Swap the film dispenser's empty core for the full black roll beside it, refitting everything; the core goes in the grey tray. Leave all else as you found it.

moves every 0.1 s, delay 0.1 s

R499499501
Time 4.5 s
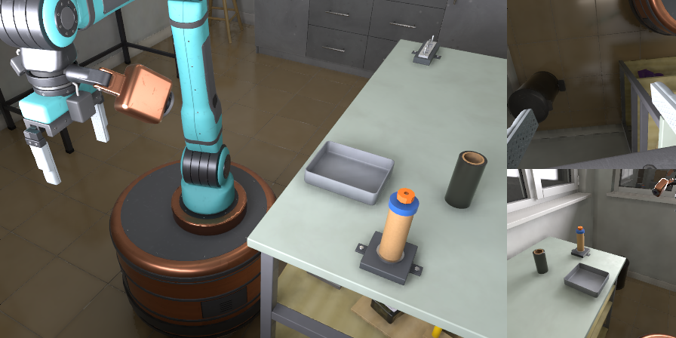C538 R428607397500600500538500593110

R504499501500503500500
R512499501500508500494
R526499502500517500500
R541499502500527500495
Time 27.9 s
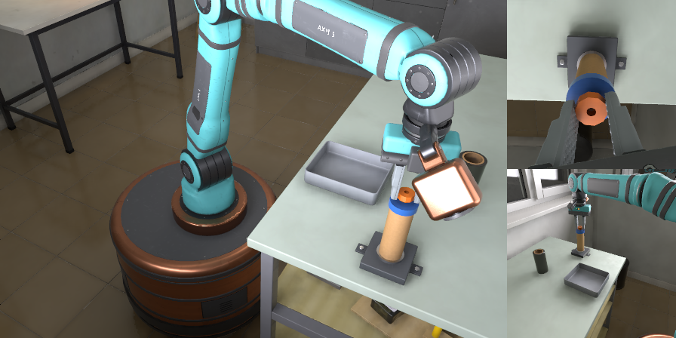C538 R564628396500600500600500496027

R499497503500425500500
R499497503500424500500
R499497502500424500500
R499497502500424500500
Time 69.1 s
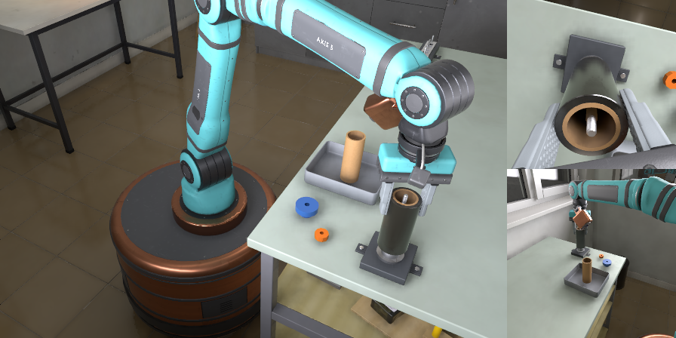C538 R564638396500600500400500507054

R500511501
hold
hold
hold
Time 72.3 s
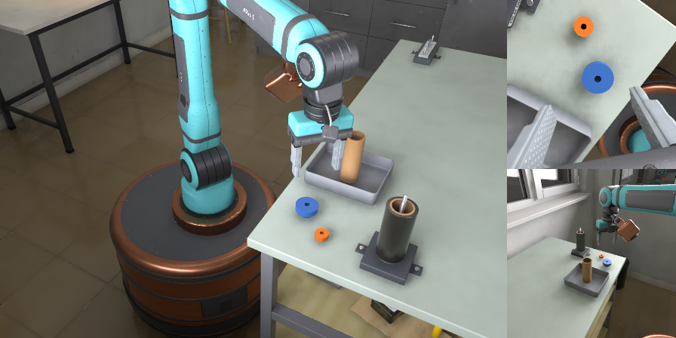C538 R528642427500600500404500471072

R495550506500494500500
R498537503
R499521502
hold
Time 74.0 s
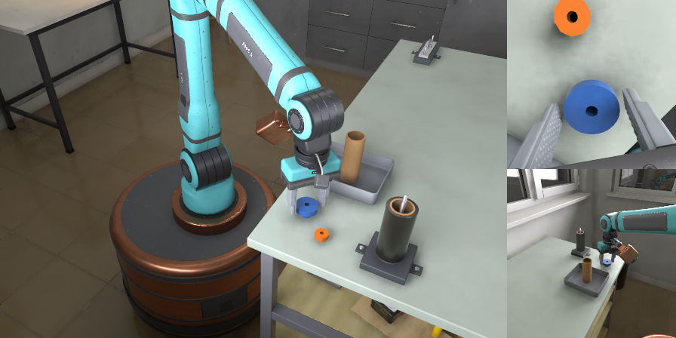C538 R527665429500600500406500466048

hold
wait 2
R499491501
R499481501
R499466501
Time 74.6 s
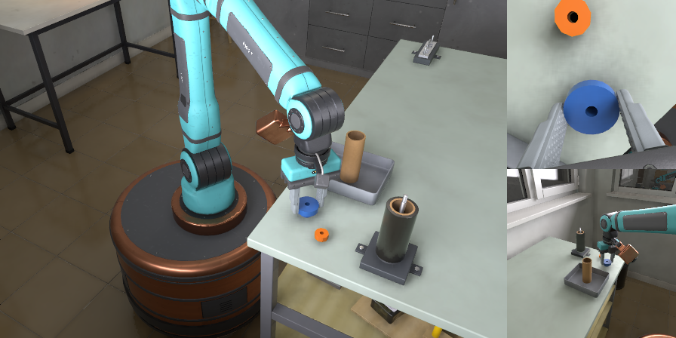C538 R527663429500600500406500466048

R500453501
R501441499
R504435498500499500500
R508432494500498500500
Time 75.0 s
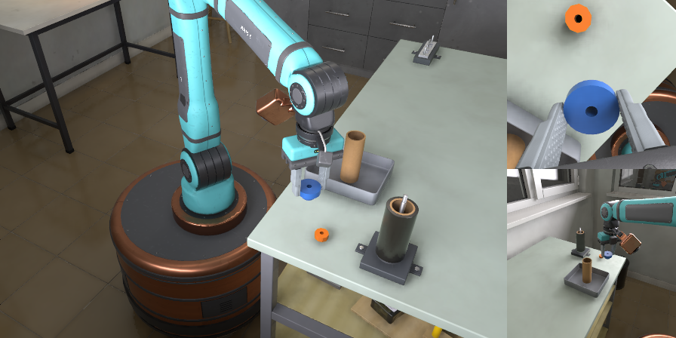C538 R527647428500600500406500466048

R513433489
R521437482500498500500
R528443476500498500500
R535452469500497500500
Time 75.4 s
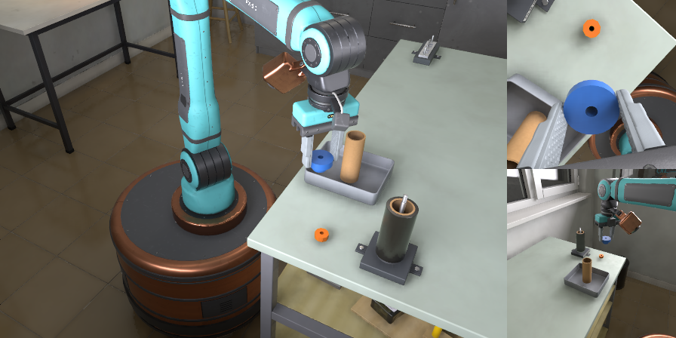C538 R533626423500600500407500464048

R541461464
R545471460
R549480458499498500500
R549488458499498499500
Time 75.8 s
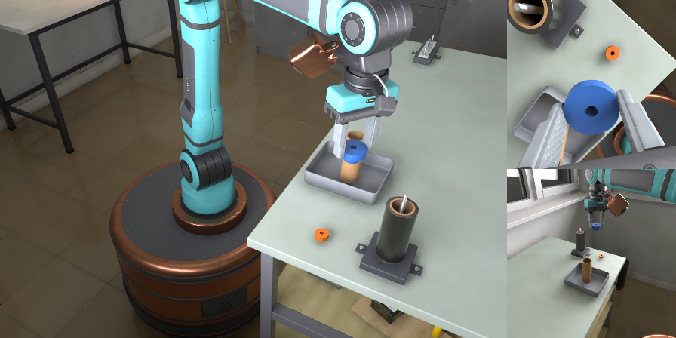C538 R547615411500600500408500462048

R547495460
R541504465500498499500
R533511472
R521517482
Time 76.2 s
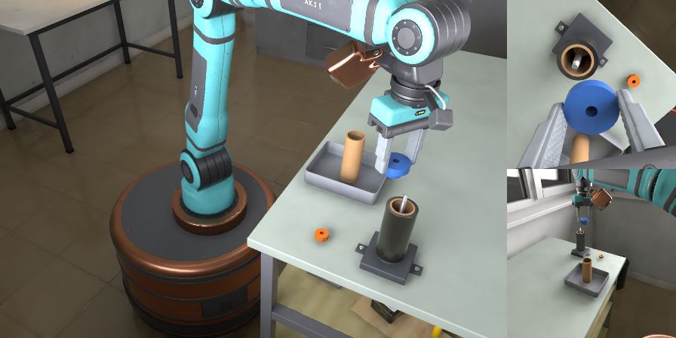C538 R561616399500600501408500460048

R511519490
R504514496
hold
R500502501
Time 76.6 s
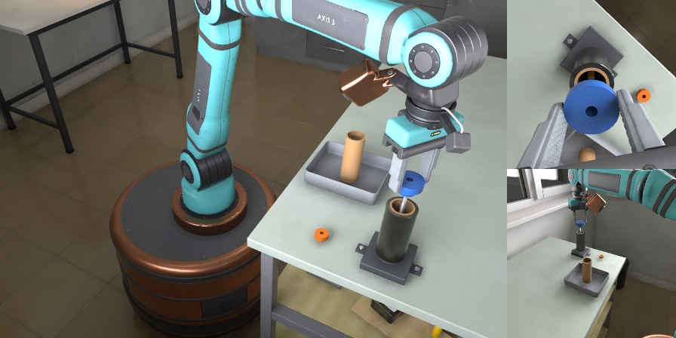C538 R564621396500600500409500459048

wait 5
R500498502
hold
hold
R499502502
R499507501
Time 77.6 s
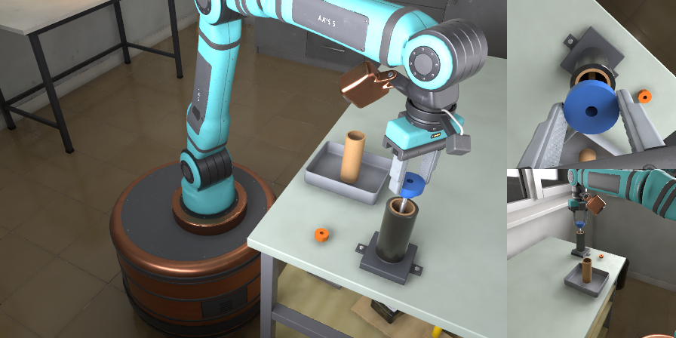C538 R564621396500600500409500460048

R499511501
R500514501
R500516502
R500517502
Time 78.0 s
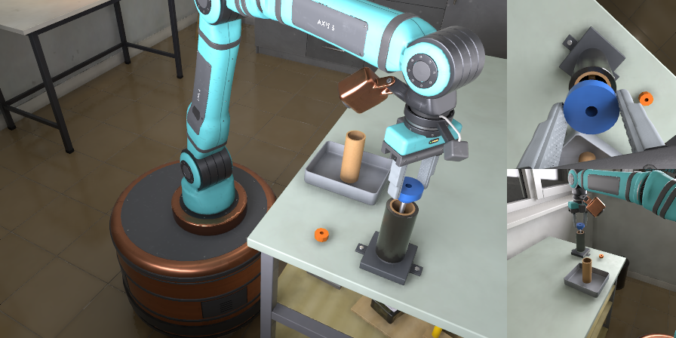C538 R564625396500600500409500459048

R499518501
R499518501
R499512501
hold
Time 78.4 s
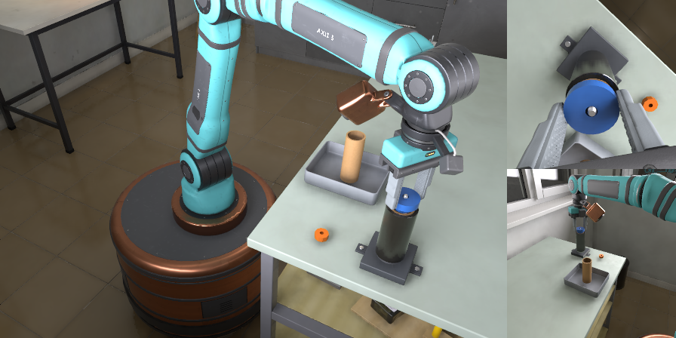C538 R564632396500600500409500459048

R499501502
hold
hold
R500500501500500500516
hold
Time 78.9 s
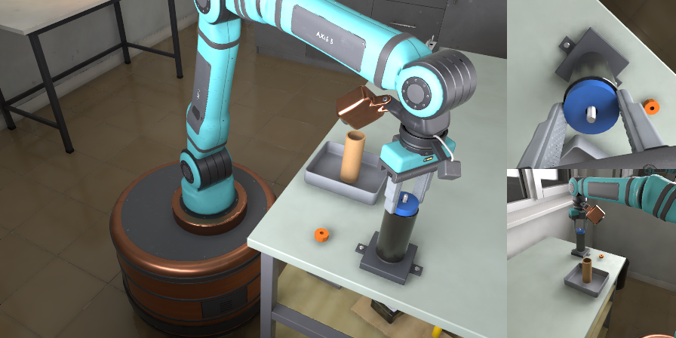C538 R564633396500600500409500459048

hold
hold
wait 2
R499489502
R498480502500500500496
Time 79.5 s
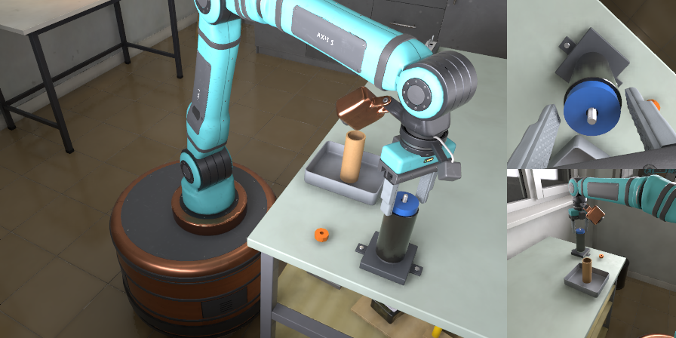C538 R564633396500600500409500459064

R495468504
R489463506500501500494
R476468512499502500500
R463480518499503500494
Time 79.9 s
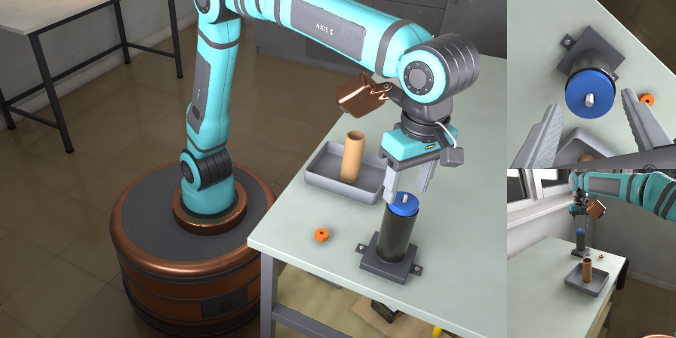C538 R562624397500600500408500460056

R450497524500503500500
R444511527500504500497
R445528526500504500500
R450542524500504500500
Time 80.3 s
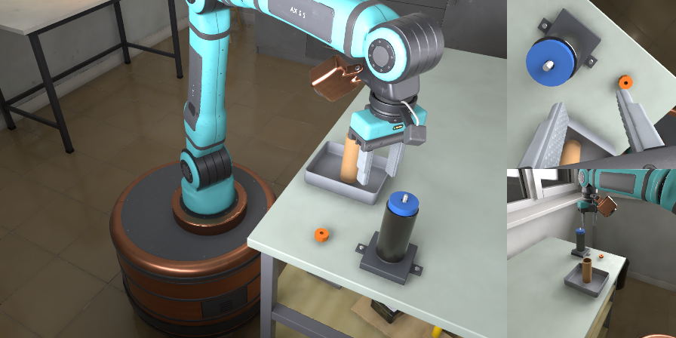C538 R547623404500600500407500463047

R461555519500504501500
R471562514500504501500
R482566509
R489564506500503500500
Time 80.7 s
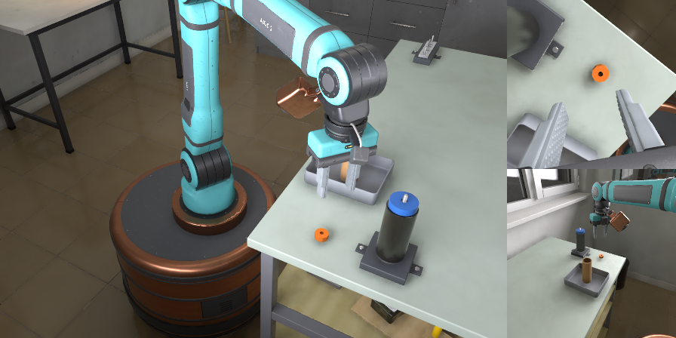C538 R535641409500600500405500468047

R494553504
R497540503
R498523502
hold
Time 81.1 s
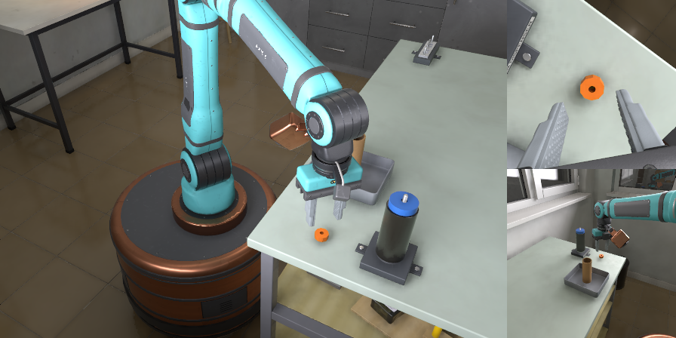C538 R533658410500600500405500469047

hold
hold
R500499501
hold
hold
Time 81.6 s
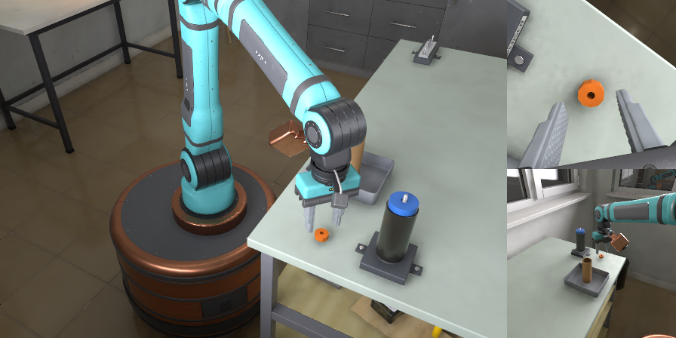C538 R533660410500600500405500469047

R500503501
R500508501
R500514501
R500517501
R500517501
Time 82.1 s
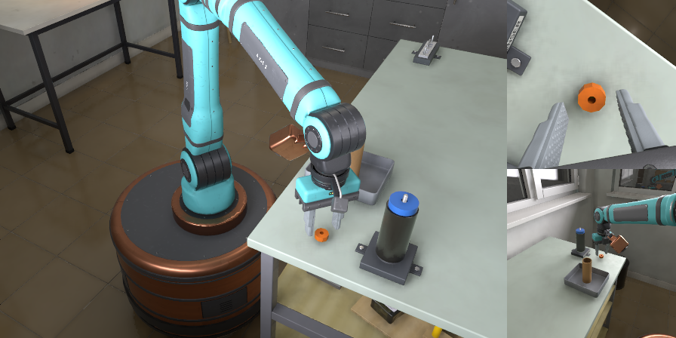C538 R533664410500600500405500469047

R499514501
R499509501
hold
hold
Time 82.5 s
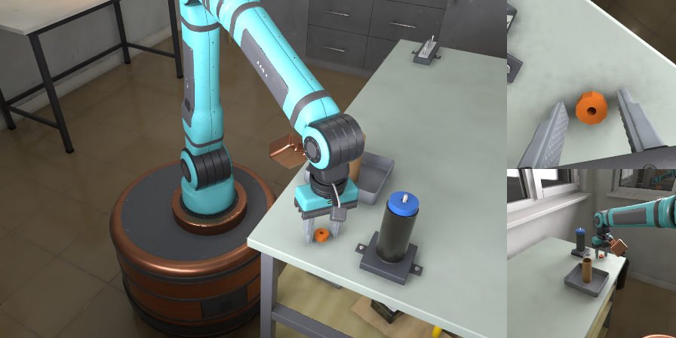C538 R533668410500600500405500469047

R500499501500500500468
hold
hold
hold
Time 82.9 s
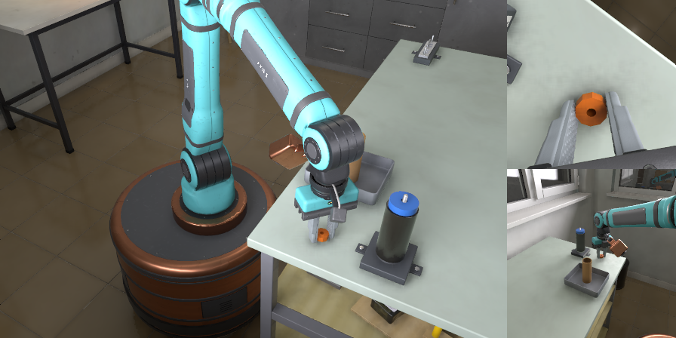C538 R533668410500600500405500469027

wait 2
R499491501
R499482501
R499466501
R500453502
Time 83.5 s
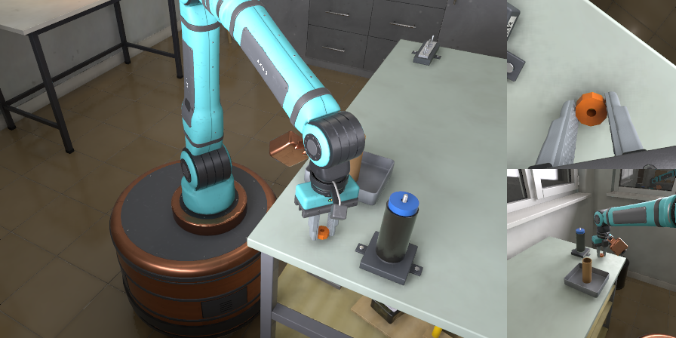C538 R533663410500600500405500469027

R501442501500499500500
R503436500500498500500
R507433498500497500500
R512433495500497500500
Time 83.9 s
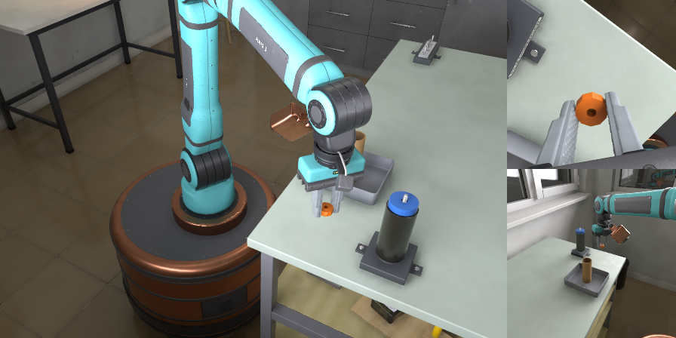C538 R534644410500600500405500468027

R520436492500497500500
R528440488500497500500
R538448484499496500500
R546458480499496500500
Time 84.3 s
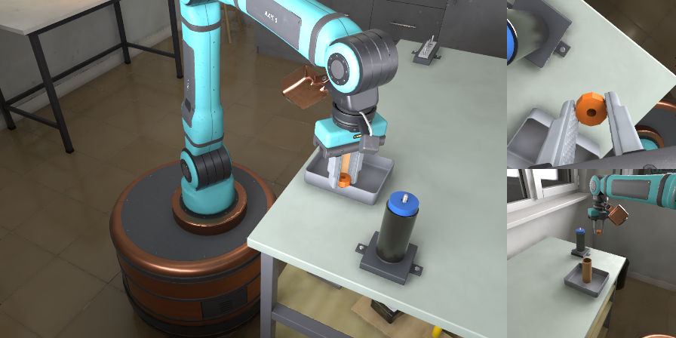C538 R542625406500600500406500465027

R551470479500496500500
R552482478500497499500
R546496481500497499500
R537508484500497499500
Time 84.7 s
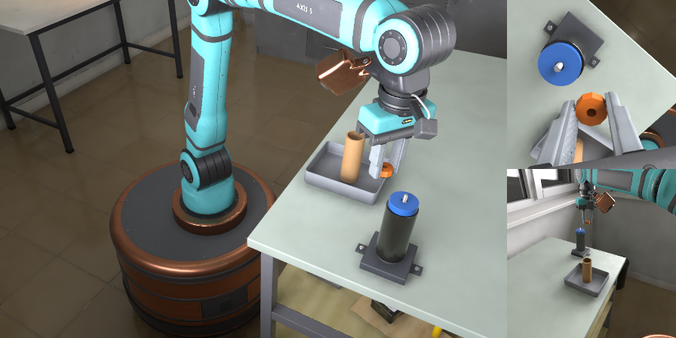C538 R558618399500600500408500461027

R524516490
R513519495
R505514499
hold
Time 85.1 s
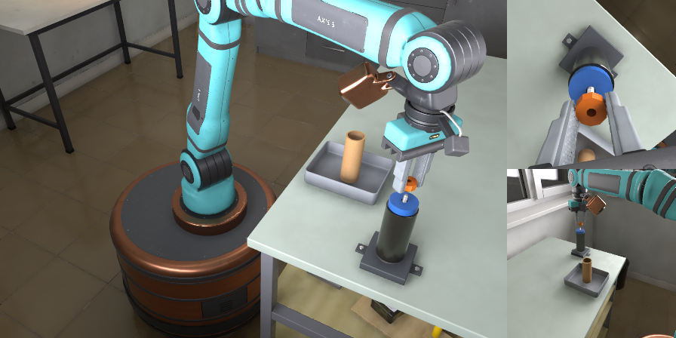C538 R564623396500600500409500459027

hold
hold
hold
R499501501
R499503501
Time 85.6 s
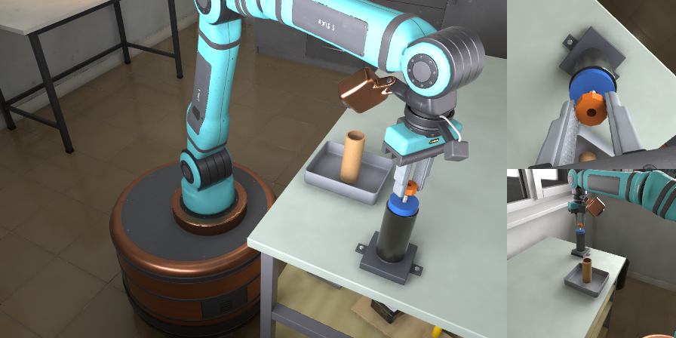C538 R564624396500600500409500459027

R499505501
R499505501
hold
R499501501
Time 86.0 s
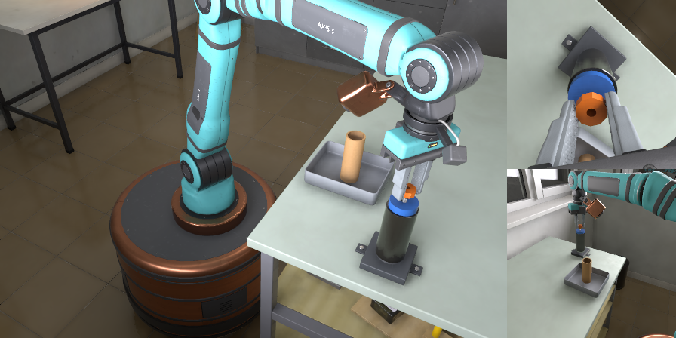C538 R564626396500600500409500459027

hold
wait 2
R500502502
R500504502499504500500
R500504501500523500500
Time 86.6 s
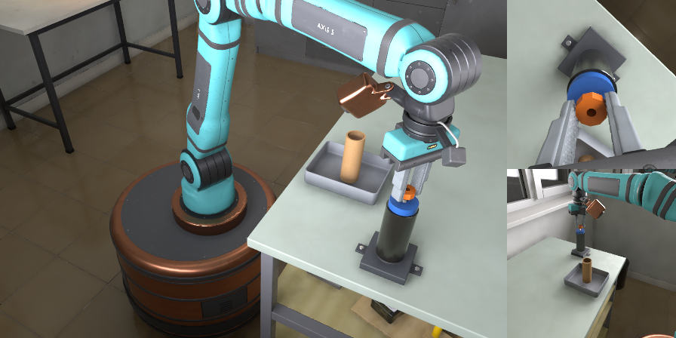C538 R564627396500600500409500459027

R499502501500545500500
R499500501500563500500
R499500501500571500500
R499500501500574500500
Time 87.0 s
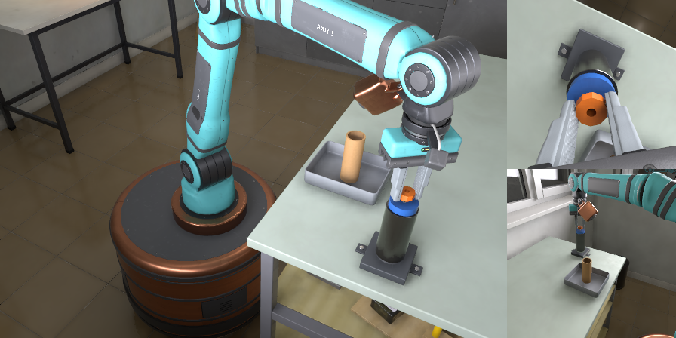C538 R564628396500600500400500506027

R499500501500575500500
R500500501500576500500
R500500501500576500500
R499500501500576500500
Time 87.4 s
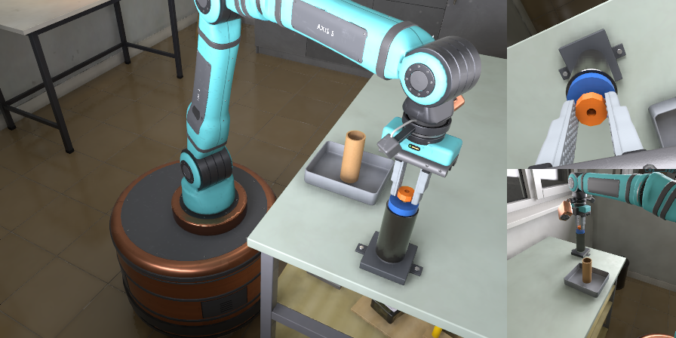C538 R564628396500600500437500578027

R499500501500575500500
R499500501500575500500
R499500502500575500500
R499500502500576500500
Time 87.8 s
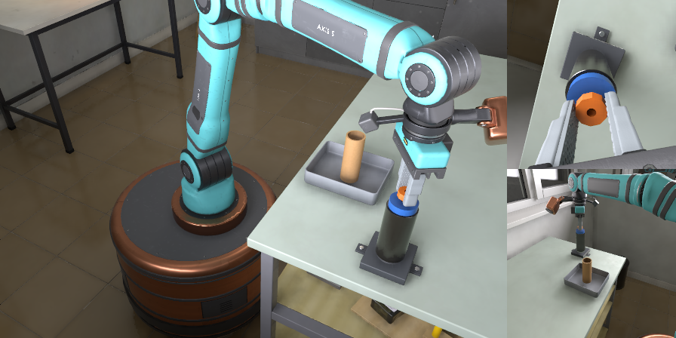C538 R564628396500600500516500599027

R499500502500576500500
R499500502500576500500
R499500502500575500500
R499500502500575500500
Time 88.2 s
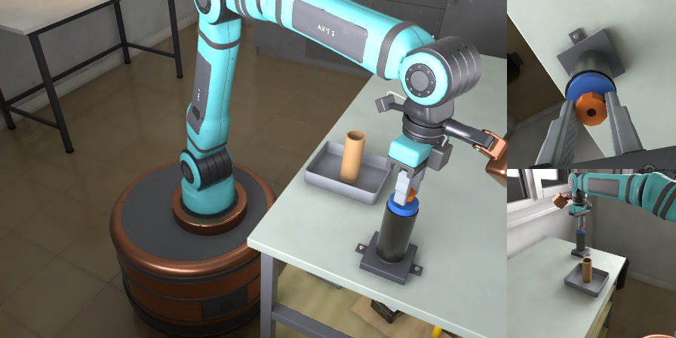C538 R564628396500600500584500554027

R499500502500575500500
R500500502500576500500
R500500502500576500500
R500500502500576500500
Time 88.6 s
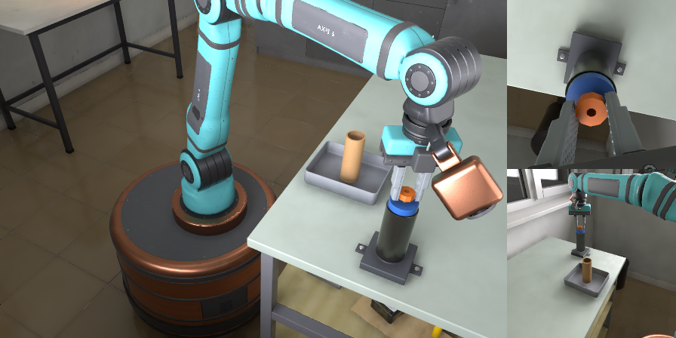C538 R564628396500600500597500474027

R500500502500575500500
R500500502500575500500
R500500502500576500500
R500500501500576500500
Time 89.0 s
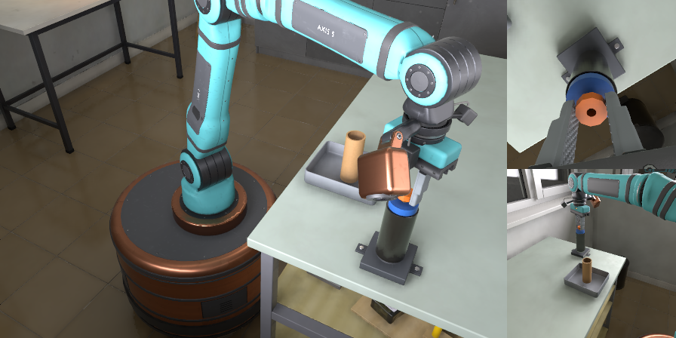C538 R564628396500600500545500411027

R500500501500576500500
R500500501500575500500
R500500501500572500500
R500500501500552500500
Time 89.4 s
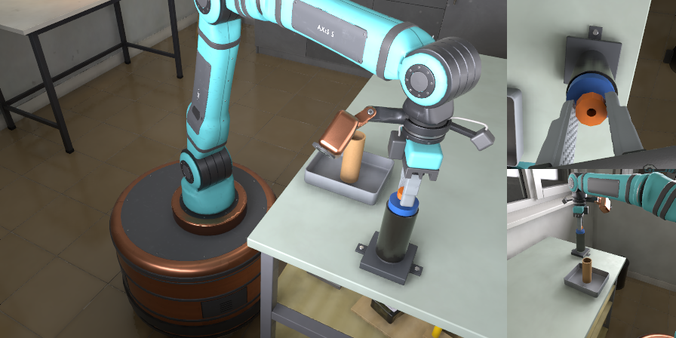C538 R564628396500600500464500407027

R500500501500530500500
hold
hold
hold
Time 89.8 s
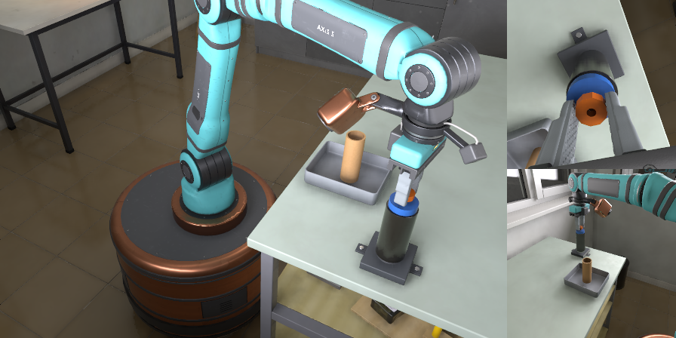C538 R564628396500600500434500425027

hold
R500499501500477500512
R500499501500453500500
R500499501500434500500
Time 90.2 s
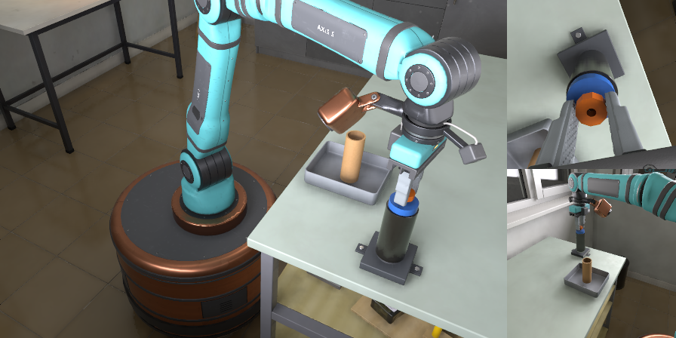C538 R564628396500600500442500419039

R499498502499428500500
R499498502499426500500
R499498502499425499500
R499499502500425500500
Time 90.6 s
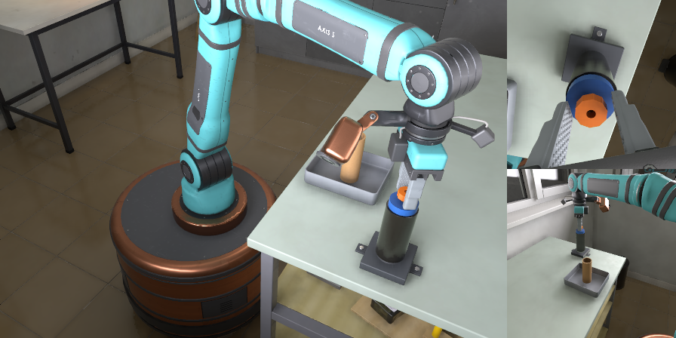C538 R564628396500600500517500401039

R499499501500425500500
R499498501500425500500
R500498501500425499500
R500498502500425499500
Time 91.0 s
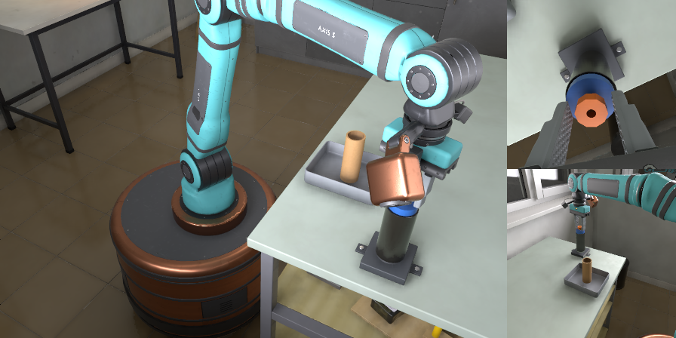C538 R564628396499600501585501447039

R499499502499425499500
R499499502499425499500
R499498501500425499500
R499498501500425500500
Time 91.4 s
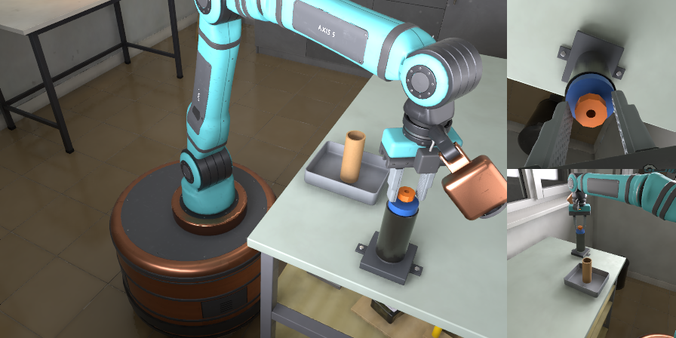C538 R564628396500600500596500527039

R500498501500425500500
R500498501500425499500
R499498501500425499500
R499498501500425500500
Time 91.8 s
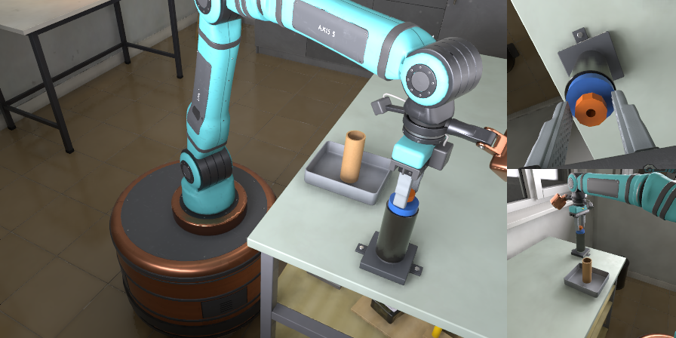C538 R564628396500600500544500590039

R499499501500425500500
R500499501500425500500
R500499501501425500500
R500498501501425500500
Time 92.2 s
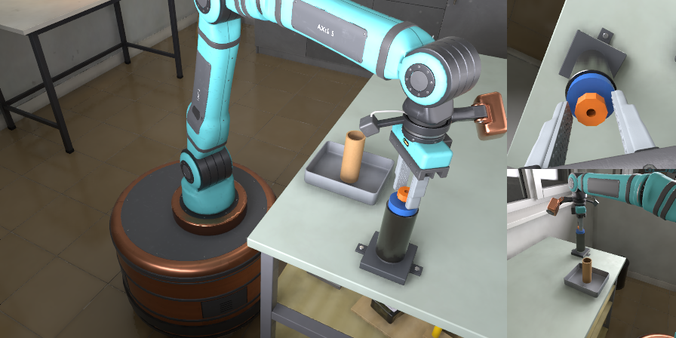C538 R564628396500600499463501593039

R499498501500425500500
R499498502500425500500
R499498502500425500500
R500498502500424501500
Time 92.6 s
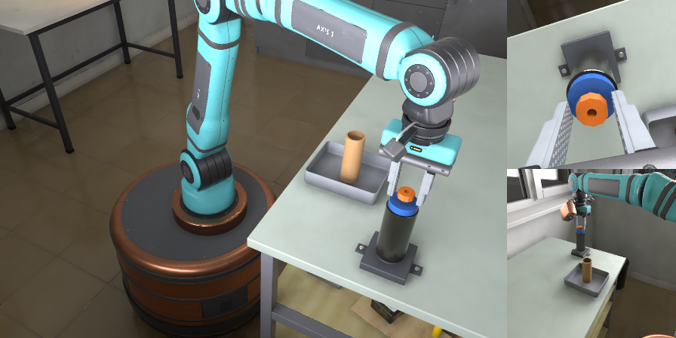C538 R564628396501600500406501535039

R500499501500428501500
R500499501500448501500
R499499501500471500500
hold
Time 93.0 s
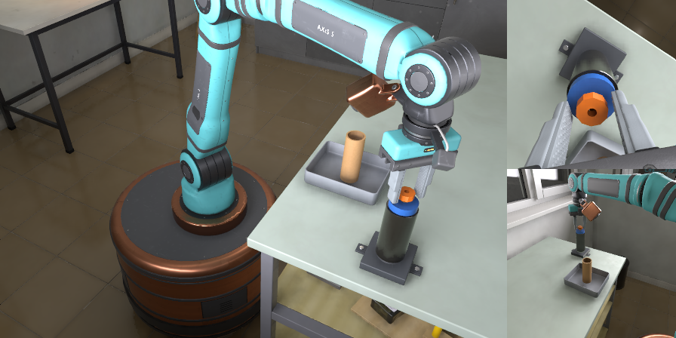C538 R564628396500600500407500464039

R499498502500497500478
hold
hold
hold
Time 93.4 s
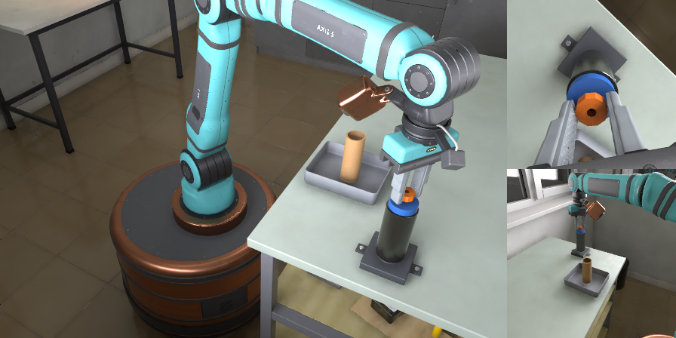C538 R564628396500600500409500459026

R500498501499504500500
R500499501500523500500
R500499501500545500500
R500499501500563500500
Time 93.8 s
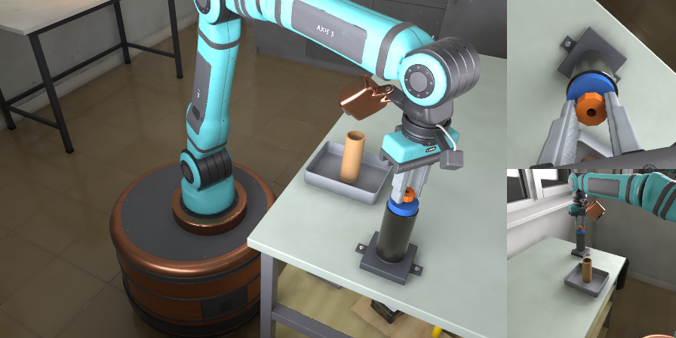C538 R564628396500600500404500471025

R500499501500571500500
R500499501500574500500
R500499501500575501500
R499499501500575501500
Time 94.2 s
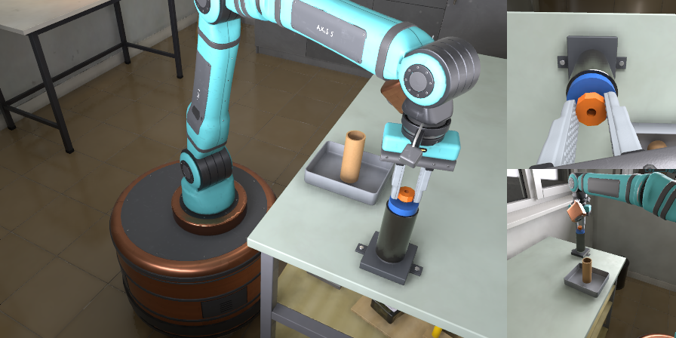C538 R564628396500600500411501546025

R499499501500575500500
R499499501500575500500
R499499501500575500500
R500499502500575500500
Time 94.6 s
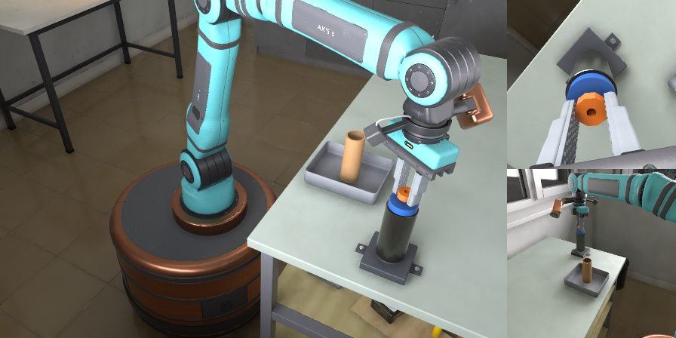C538 R564628396500600500475500597025

R500499502500575500500
R500499502500575499500
R500499502500575499500
R499499502500575499500
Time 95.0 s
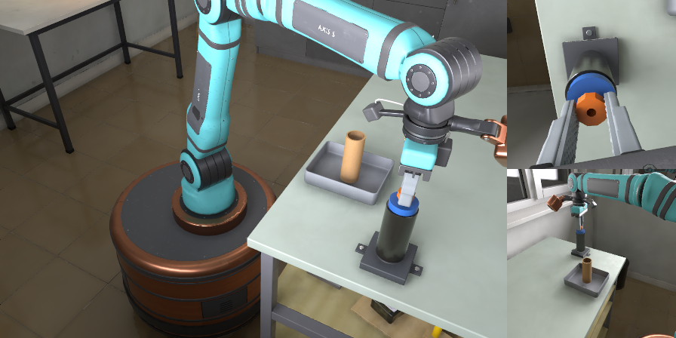C538 R564628396499600500555501584025

R499499502500576499500
R499499502500576499500
R500499502500575499500
R500499502500575499500
